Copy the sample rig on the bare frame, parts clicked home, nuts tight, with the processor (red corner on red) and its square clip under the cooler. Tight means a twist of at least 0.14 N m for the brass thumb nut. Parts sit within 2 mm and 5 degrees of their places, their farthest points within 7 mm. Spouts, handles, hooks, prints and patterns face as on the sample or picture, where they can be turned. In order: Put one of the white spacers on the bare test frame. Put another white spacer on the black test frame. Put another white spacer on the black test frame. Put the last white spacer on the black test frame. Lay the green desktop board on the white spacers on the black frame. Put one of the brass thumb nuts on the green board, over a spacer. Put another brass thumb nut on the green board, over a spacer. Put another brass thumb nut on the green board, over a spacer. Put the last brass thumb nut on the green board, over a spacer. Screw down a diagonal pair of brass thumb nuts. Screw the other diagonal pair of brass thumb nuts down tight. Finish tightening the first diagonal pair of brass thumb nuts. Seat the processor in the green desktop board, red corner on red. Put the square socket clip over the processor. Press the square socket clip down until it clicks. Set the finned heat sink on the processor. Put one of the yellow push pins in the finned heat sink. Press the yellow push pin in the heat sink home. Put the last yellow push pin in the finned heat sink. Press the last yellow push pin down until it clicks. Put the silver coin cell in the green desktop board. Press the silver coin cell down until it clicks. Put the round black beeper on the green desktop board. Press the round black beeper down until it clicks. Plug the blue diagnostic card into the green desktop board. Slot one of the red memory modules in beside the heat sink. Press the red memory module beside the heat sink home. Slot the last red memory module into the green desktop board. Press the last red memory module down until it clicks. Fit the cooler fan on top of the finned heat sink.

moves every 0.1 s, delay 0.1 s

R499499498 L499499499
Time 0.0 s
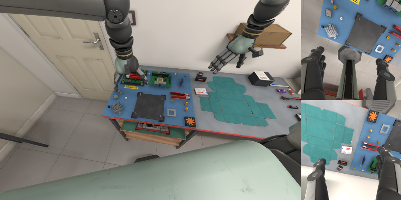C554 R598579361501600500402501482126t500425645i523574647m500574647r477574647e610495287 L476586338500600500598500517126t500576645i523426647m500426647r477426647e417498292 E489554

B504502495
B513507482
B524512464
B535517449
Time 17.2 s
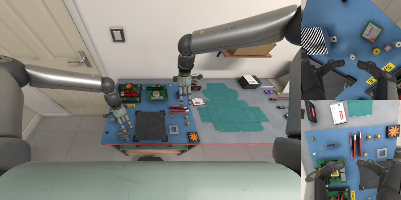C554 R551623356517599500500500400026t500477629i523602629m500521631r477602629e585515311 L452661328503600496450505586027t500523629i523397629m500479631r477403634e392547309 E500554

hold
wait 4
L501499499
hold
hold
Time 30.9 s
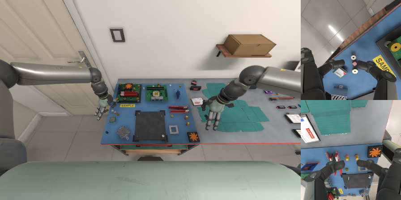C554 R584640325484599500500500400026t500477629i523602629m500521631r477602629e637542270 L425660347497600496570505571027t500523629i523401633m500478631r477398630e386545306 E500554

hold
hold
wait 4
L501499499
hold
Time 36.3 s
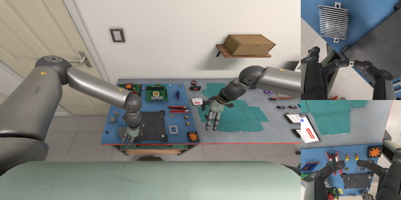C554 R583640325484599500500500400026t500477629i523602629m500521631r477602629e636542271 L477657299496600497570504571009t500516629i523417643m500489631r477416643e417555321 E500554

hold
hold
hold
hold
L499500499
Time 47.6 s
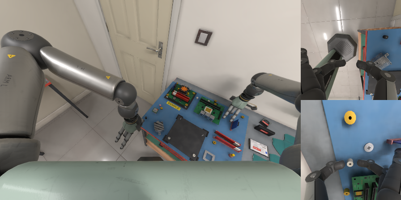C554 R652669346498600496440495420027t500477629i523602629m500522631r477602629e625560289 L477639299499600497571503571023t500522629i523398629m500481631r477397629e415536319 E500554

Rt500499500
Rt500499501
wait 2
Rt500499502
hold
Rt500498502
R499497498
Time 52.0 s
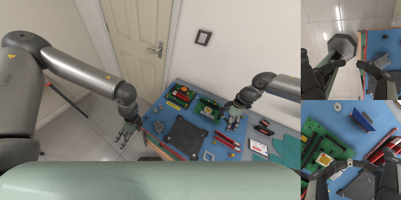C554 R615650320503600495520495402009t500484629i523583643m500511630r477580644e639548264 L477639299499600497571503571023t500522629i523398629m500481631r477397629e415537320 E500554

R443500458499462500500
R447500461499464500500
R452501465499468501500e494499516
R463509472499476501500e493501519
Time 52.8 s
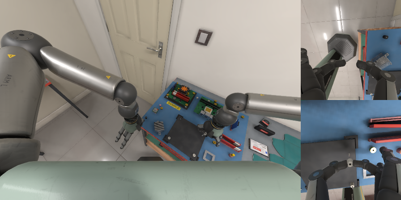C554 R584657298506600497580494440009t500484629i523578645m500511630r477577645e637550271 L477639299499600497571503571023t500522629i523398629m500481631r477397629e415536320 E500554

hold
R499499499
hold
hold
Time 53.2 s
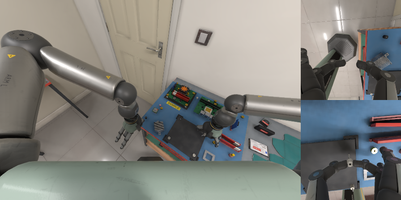C554 R584659297505600497580494440009t500484629i523578645m500511630r477577645e636551271 L477639299499600497571503571023t500522629i523398629m500481631r477397629e415536320 E500554

R500503501
R500506501
R499507500e498506503
R499506500e498509501
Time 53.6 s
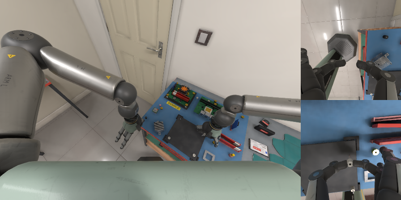C554 R584661298505600497580494440009t500484629i523578645m500511630r477577645e636551272 L477639299499600497571503571023t500522629i523398629m500481631r477397629e415536320 E500554

R499503499
hold
hold
hold
hold
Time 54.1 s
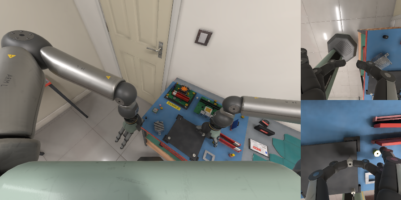C554 R584662298505600497580494440009t500484629i523578645m500511630r477577645e636553272 L477639299499600497571503571023t500522629i523398629m500481631r477397629e415536320 E500554

R499503499
R499508499
R499510499
R500508500
R500504499
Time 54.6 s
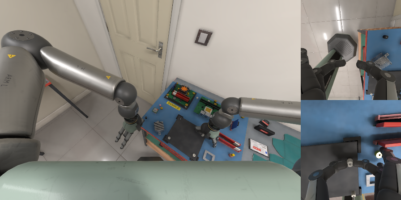C554 R584665298505600497580494440009t500484629i523578645m500511630r477577645e636555273 L477639299499600497571503571023t500522629i523398629m500481631r477397629e415536320 E500554

R499501499
hold
hold
Rt500503499m500494497
Rt500501500m500498499
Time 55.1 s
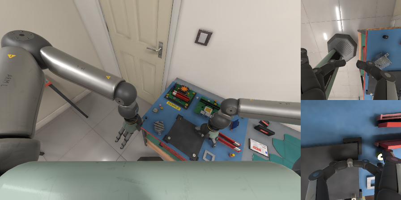C554 R584667298505600497580494440009t500484629i523578645m500511630r477577645e636555273 L477639299499600497571503571023t500522629i523398629m500481631r477397629e415536320 E500554

Rt500499500m500501500
hold
Rt500499500m500501500
R499499499t500499500
Rt500497500m500503500
Rt500493500i500508496m500508499r500508496
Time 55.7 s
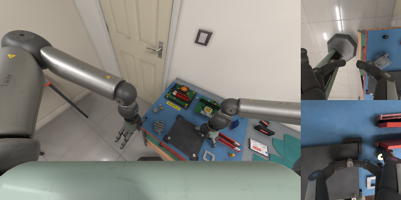C554 R584667298505600497580494440013t500482629i523578645m500513631r477577645e636555273 L477639299499600497571503571023t500522629i523398629m500481631r477397629e415536320 E500554

Rt500494500i500516491m500507500r500514492
Rt500497500i500517490r500514492
Rt500501500i500516489r500513491
Rr500510493
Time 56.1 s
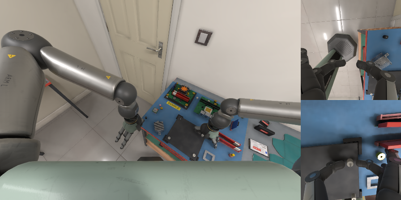C554 R584667298505600497580494440024t500477629i523591638m500519630r477588639e636555273 L477639299499600497571503571023t500522629i523398629m500481631r477397629e415536320 E500554

R499498499i500507494r500508495
R499495499r500505497
R499492499i500503498r500505496
R499488499
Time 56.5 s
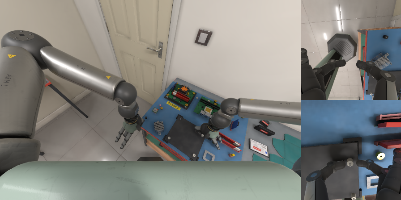C554 R584666298505600497580494440023t500479629i523601630m500520631r477600632e636555273 L477639299499600497571503571023t500522629i523398629m500481631r477397629e415536320 E500554

R500483499r500504496
R500475499
R499469498r500503497
R499466499
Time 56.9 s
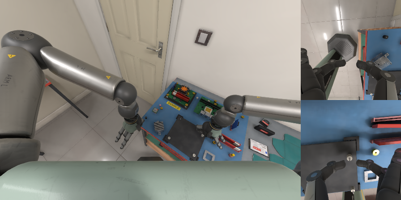C554 R584659298505600497580494440023t500479629i523603629m500520631r477600632e637552270 L477639299499600497571503571023t500522629i523398629m500481631r477397629e415536320 E500554

R499466499
R500467499r500503498
R500469500e501486496
R499480499r500504496e499490500
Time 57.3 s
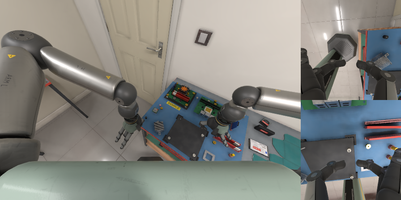C554 R584644298505600497580494440023t500479629i523603629m500520631r477599632e639548266 L477639299499600497571503571023t500522629i523398629m500481631r477397629e415536320 E500554

Rr500502498e499496502
R499499499
hold
hold
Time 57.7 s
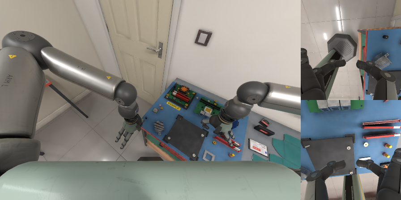C554 R584640298505600497580494440023t500479629i523603629m500520631r477602629e639546265 L477640299499600497571503571023t500522629i523398629m500481631r477397629e415537320 E500554

hold
B500500498
B500500492
B500500483
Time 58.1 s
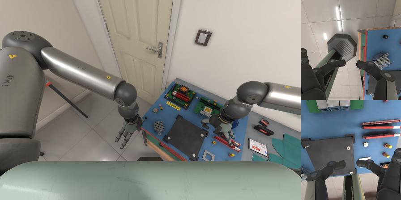C554 R584640298505600497580494440023t500479629i523603629m500520631r477603629e639546266 L477640299499600497571503571023t500522629i523398629m500481631r477397629e415537320 E500554

B500500472
B500500463
B500500455
B500500447
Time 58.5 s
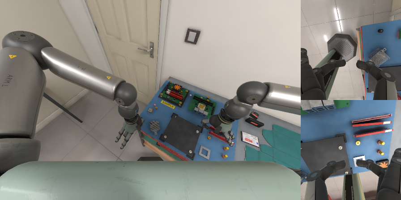C554 R584640298505600497580494440023t500479629i523603629m500520631r477603629e638546268 L477640299499600497571503571023t500522629i523398629m500481631r477397629e413537318 E500554

B500500442
B500500434
B500500429
B500500426
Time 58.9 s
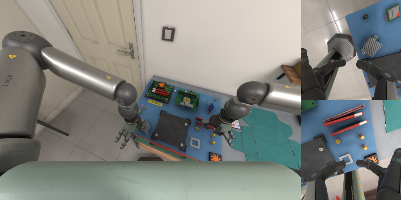C554 R584640298505600497580494440023t500479629i523603629m500520631r477603629e638546269 L477640299499600497571503571023t500522629i523398629m500481631r477397629e412537317 E500554

B500500422
B500500419
B500500418
B500500419
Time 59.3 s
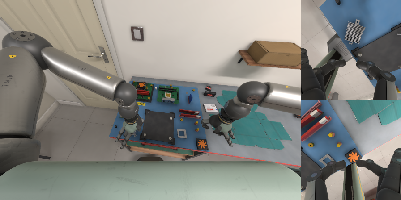C554 R584640298505600497580494440023t500479629i523603629m500520631r477603629e637546269 L477640299499600497571503571023t500522629i523398629m500481631r477397629e412537317 E500554

B500500419
B500500421
B500500426
B500500431
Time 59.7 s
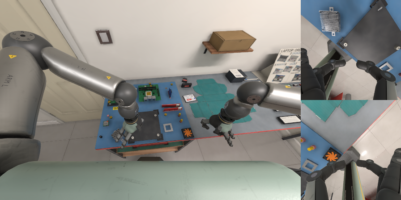C554 R584640298505600497580494440023t500479629i523603629m500520631r477603629e637546269 L477640299499600497571503571023t500522629i523398629m500481631r477397629e412537317 E500554

B500500436
B500500442
B500500448
B500500456
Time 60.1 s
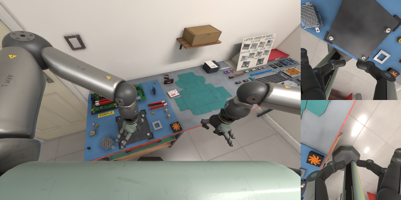C554 R584640298505600497580494440023t500479629i523603629m500520631r477603629e638546268 L477640299499600497571503571023t500522629i523398629m500481631r477397629e413537318 E500554

B500500466
B500500475
B500500483
hold
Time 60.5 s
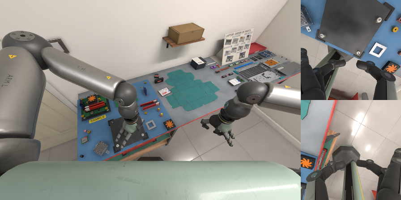C554 R584640298505600497580494440023t500479629i523603629m500520631r477603629e638546266 L477640299499600497571503571023t500522629i523398629m500481631r477397629e414537319 E500554

hold
hold
hold
hold
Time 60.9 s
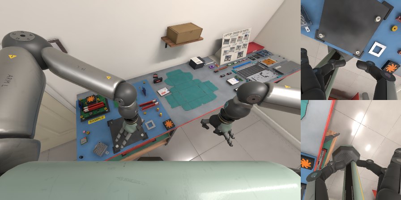C554 R584640298505600497580494440023t500479629i523603629m500520631r477603629e639546265 L477640299499600497571503571023t500522629i523398629m500481631r477397629e415537320 E500554

L496500502500495500500t500501500m500499500
L492500507500487500500m500498500
L486501515500477500500
L481502521500468500500t500501500
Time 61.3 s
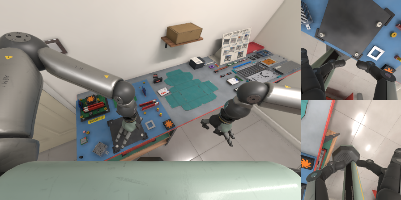C554 R584640298505600497580494440023t500479629i523603629m500520631r477603629e639546265 L475640301499600497561503580025t500522629i523398629m500480631r477397629e412537319 E500554

L478503526500461500500
L476503528500457501500e472503488
L475503529500455501500e473503487
L476502529500456500500e477504487
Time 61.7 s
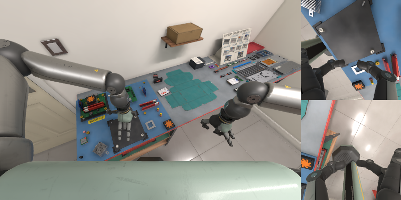C554 R584640298505600497580494440023t500479629i523603629m500520631r477603629e639546265 L466641313501600496505504600026t500523629i523398629m500479631r477397629e400539314 E500554

L475503529500455500500
L475503529500456500500
L475503529500455501500
L476502529500455501500
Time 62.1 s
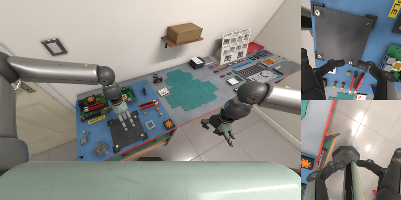C554 R584640298505600497580494440023t500479629i523603629m500520631r477603629e639546265 L456643327503600497441504581026t500523629i523398629m500479631r477397629e390542309 E500554

L476502528501456500500e490504492
L476503528501456500500
L476503528500456500500
L476503529500456500500
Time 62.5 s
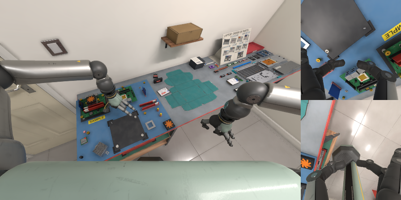C554 R584640298505600497580494440023t500479629i523603629m500520631r477603629e639546265 L445644340504600499404505526026t500523629i523398629m500479631r477397629e385544305 E500554

L476502529501456500500
L476502529501455500500
L476502528500456500500e502504501
L475503529500455500500e504504503
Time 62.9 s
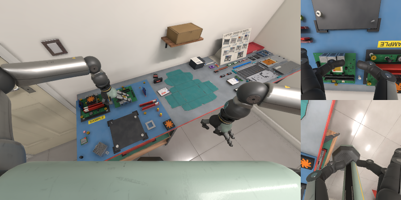C554 R584640298505600497580494440023t500479629i523603629m500520631r477603629e639546265 L435645353505600502408505461026t500523629i523398629m500479631r477397629e383548303 E500554

L476502530501455501500e506507505
L477502529501456501500e508508506
L477503529501456500500e509508508
L476503529501455500500e512507509
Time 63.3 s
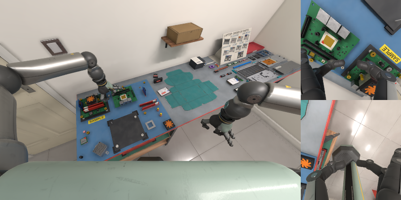C554 R584640298505600497580494440023t500479629i523603629m500520631r477603629e639546265 L425646366502600504452505412026t500523629i523398629m500479631r477397629e384550305 E500554

L476502529501454500500
L477503529501456501500e520505513
L477509527501460501500e523505515
L480513526501466501500e527510515
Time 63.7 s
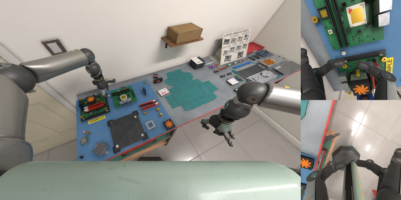C554 R584640298505600497580494440023t500479629i523603629m500520631r477603629e639546265 L415649379499600505516505402026t500523629i523398629m500479631r477397629e390553309 E500554

L486520517501479500500e523516512
L494526507
L497522501
L499514499
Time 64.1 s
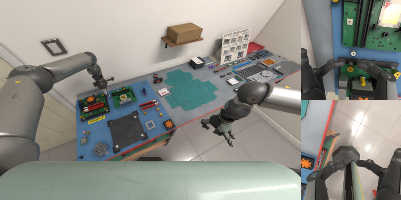C554 R584640298505600497580494440023t500479629i523603629m500520631r477603629e639546265 L410658385498600505541505409026t500523629i523398629m500479631r477397629e399558313 E500554

hold
L500501498
hold
hold
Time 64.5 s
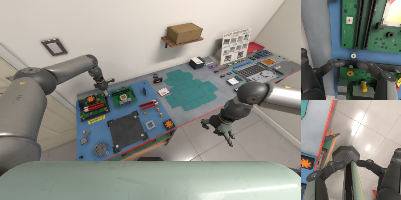C554 R584640298505600497580494440023t500479629i523603629m500520631r477603629e639546265 L410661386498600506541506409026t500523629i523398629m500479631r477397629e400561314 E500554

hold
L503501498
L506504498501500500500
L506511498
L502515498
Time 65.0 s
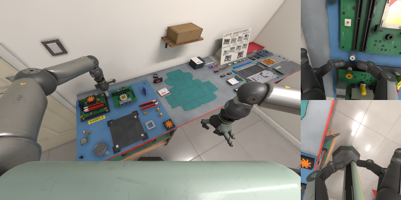C554 R584640298505600497580494440023t500479629i523603629m500520631r477603629e639546265 L411662385498600506540507409026t500523629i523398629m500479631r477397629e400561314 E500554

L500513499
L500509499
L500505498
hold
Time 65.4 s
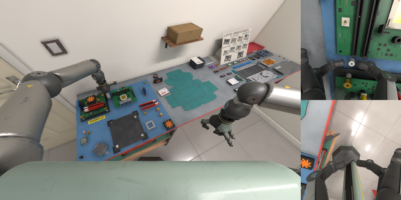C554 R584640298505600497580494440023t500479629i523603629m500520631r477603629e639546265 L412668385498600506541506409026t500523629i523398629m500479631r477397629e402565314 E500554

hold
hold
Lt500496500m500504500
Lt500494500m500505500
Lm500505500
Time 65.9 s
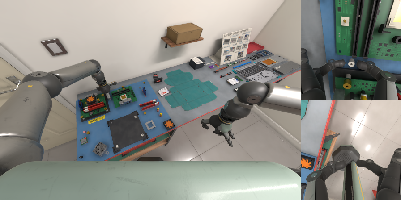C554 R584640298505600497580494440023t500479629i523603629m500520631r477603629e639546265 L411668385498600506541507409024t500522629i523398629m500480631r477397629e402565314 E500554

Lm500506500
Lt500497500m500505500
L500499499m500506500
Lt500497500m500506500
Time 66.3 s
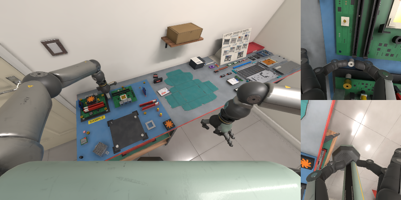C554 R584640298505600497580494440023t500479629i523603629m500520631r477603629e639546265 L411668385498600506541507409013t500517629i523398629m500487631r477397629e402565314 E500554

Lt500501499m500501499
Lt500499498i500501501m500503497r500502502
Lt500497497i500506505m500506495r500506505
Lt500495497m500507496
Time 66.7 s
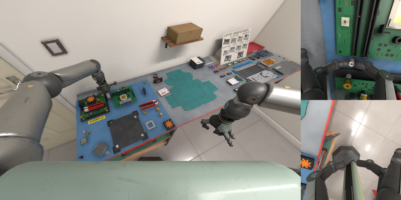C554 R584640298505600497580494440023t500479629i523603629m500520631r477603629e639546265 L412668385498600506541507409011t500517629i523398629m500489630r477398629e402565314 E500554

Li500506505r500506505
L500496498t500495498i500506505m500507497r500506505
L500491498i500506505r500506505
L500485499i500507505r500507505
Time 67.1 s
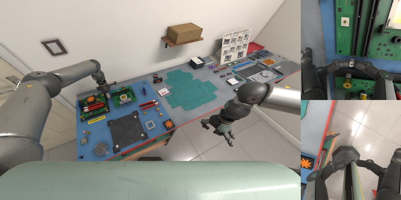C554 R584640298505600497580494440023t500479629i523603629m500520631r477603629e639546265 L412667385498600506541507409009t500516628i523405635m500490630r477405635e402565314 E500554

L500481499t500495498i500507504
L500479496
L501480493i500505503m500508497r500504502
L504483486500503500500i500507504r500504502e486486493
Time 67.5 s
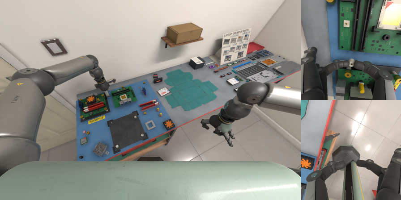C554 R584640298505600497580494440023t500479629i523603629m500520631r477603629e639546265 L412659385498600507541507409009t500515629i523413640m500489630r477411640e399561313 E500554

L507489474499509500500i500507504m500508496r500504503e479490488
L511493462499514500500i500504502r500505503e473493483
L515497451500518500500t500494497i500503501r500504502e468496477
L518498444500521499500r500499499e469494475
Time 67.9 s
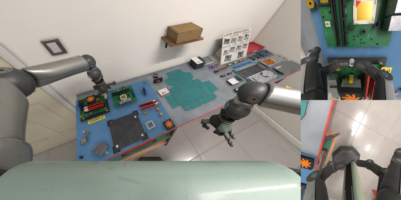C554 R584640298505600497580494440023t500479629i523603629m500520631r477603629e639546265 L416655372498600507526507404008t500516629i523419644m500490631r477416643e389556307 E500554

L519500441499522499500i500502501r500499499
L521499439499523500500i500502501r500501500
L521501438500523500500
L519499443500522500500r500503501
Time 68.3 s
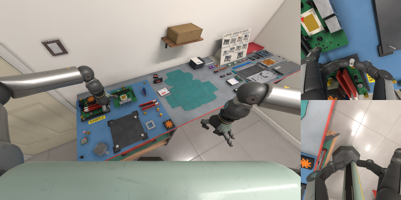C554 R584640298505600497580494440023t500479629i523603629m500520631r477603629e639546265 L424655347500600507493507400008t500515629i523421645m500490631r477417643e376555297 E500554

L516499449499519500500m500508495r500504502e490500488
L514500458499515500500e494499493
L512503466499511500500e496500496
L507505477500507500500
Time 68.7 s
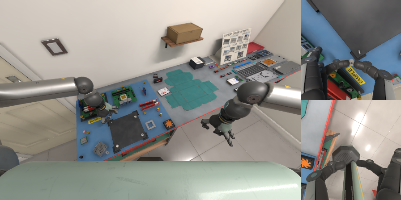C554 R584640298505600497580494440023t500479629i523603629m500520631r477603629e639546266 L431655327502600507468507406008t500515629i523422645m500490631r477421645e371555290 E500554

L503507489
L501507496
hold
hold
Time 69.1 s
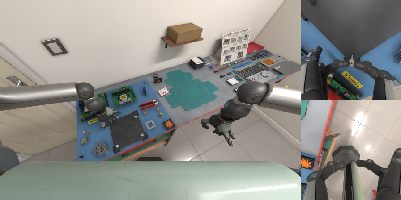C554 R584640298505600497580494440023t500479629i523603629m500520631r477603629e639546266 L432658323502600507464507407008t500515629i523422645m500490631r477422645e370556290 E500554

hold
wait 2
L499500499499500498500
L499500499497500495500
L499500498495500492500
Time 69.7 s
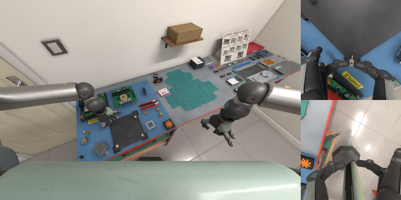C554 R584640298505600497580494440023t500479629i523603629m500520631r477603629e639546265 L432658323503600506464507407008t500515629i523422645m500490631r477422645e370556289 E500554

L499501498494500490500
L499501499495500490500
L500502500496500492500
L500504499
